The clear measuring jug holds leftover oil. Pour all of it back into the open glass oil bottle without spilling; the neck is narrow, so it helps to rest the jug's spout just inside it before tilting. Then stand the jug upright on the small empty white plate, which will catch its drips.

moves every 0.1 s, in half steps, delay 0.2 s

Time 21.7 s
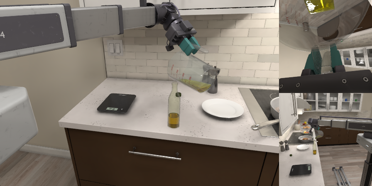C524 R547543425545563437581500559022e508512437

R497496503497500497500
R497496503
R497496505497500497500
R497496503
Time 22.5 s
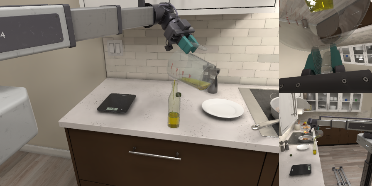C524 R546542426547560435581500559022e507512439

hold
R500498500
hold
hold
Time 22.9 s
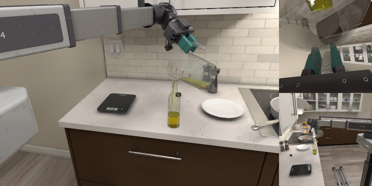C524 R546541426548559435581500559022e507512439

hold
hold
R500504500
R500512500e498512501
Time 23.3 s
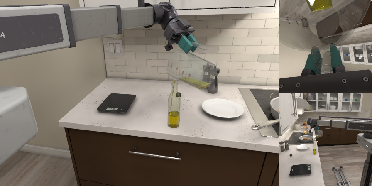C524 R546541426548559435581500559022e507512439

R500514500e500516500
hold
hold
hold
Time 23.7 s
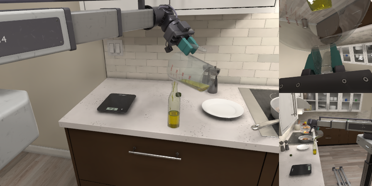C524 R546543426548559435581500559022e507514439

hold
hold
R498498501497500499500
R496496501
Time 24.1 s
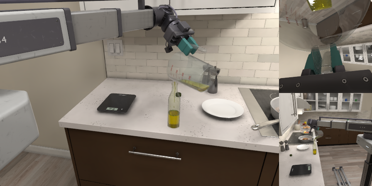C524 R546543426548559435581500559022e507514439

R497496503497500497500
R497496503
R497494503497500499500
R497494503497500499500
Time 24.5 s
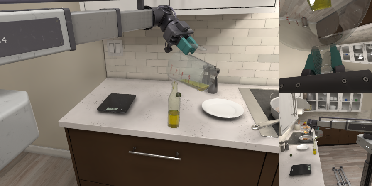C524 R546543427548557434581500559022e506514440

R499494503497500499500
R499496503497500497500
R497494505495500497500
hold
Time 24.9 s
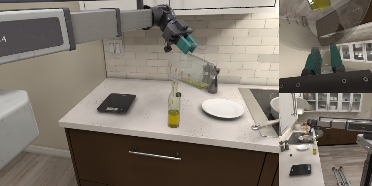C524 R545542427549556433581500559022e506514441

R497496503497500497500
R497496503497500497500
R497494503
R497494503497500499500
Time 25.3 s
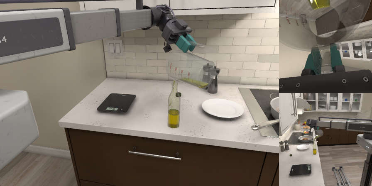C524 R545541428550554432581500559022e505514442

R497494503497500497500
R497496503
R497496505497500499500
R499494503497500499500
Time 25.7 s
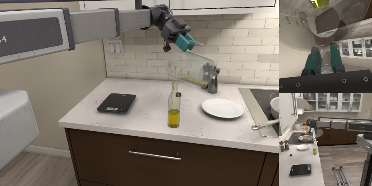C524 R544540429550552431581500559022e504514443

R499494503497500497500
R499494503
R499496503497500499500
hold
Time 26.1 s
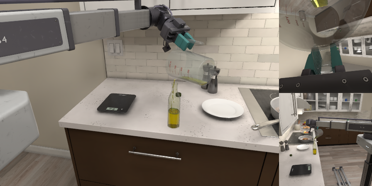C524 R544539429551550430581500559022e504514444

hold
hold
hold
R498502501
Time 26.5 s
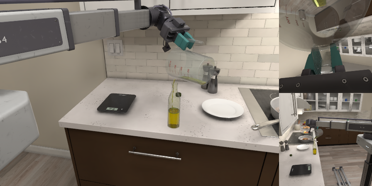C524 R544538430551549430581500559022e503514444

R498510501e498510501
R500516500e500516500
R500514500e500514500
hold
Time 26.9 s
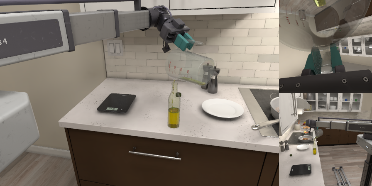C524 R544540430551549430581500559022e503515444

hold
hold
hold
hold
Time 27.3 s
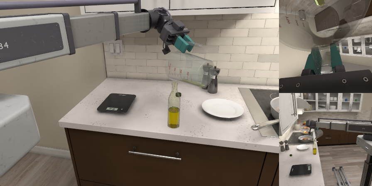C524 R544541430551549430581500559022e503517444

R499496503497500499500
R496492506495500497500
R494490508494500496500
R494490506494500496500
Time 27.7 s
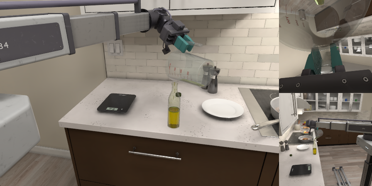C524 R544541430551549429581500559022e503517445

R494490506494500496500
R494490508494500496500
R494490508494500496500
R494490508494500496500
